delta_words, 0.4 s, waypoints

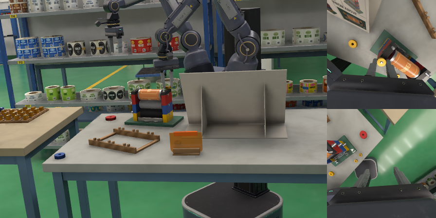R -267 243 2172, 0 100 0, -62 0 78, 70. L -10 387 1872, 1 100 1, -99 1 -15, 26. Base. Camera 565, -2 26 97, 100 8 0

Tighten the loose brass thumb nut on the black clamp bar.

R right 0 tipaway 0 L left 1 near 1 cw 47 close 26 B500500500
